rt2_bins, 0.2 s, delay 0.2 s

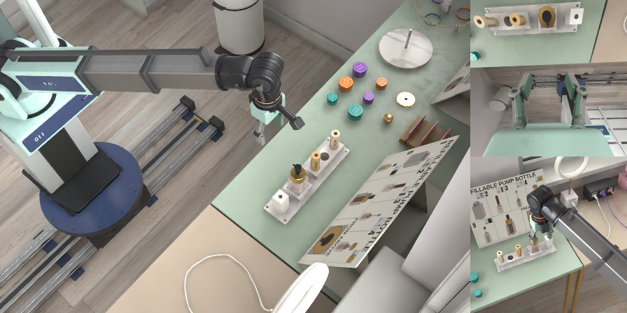R 760 296 1010, 0 0 -100, -2 -100 0, 61. Base. Camera 1248 -250 2127, -39 33 -86, 75 65 -9

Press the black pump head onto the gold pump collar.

0 128 128 128 128 128 128 94 128 128 128
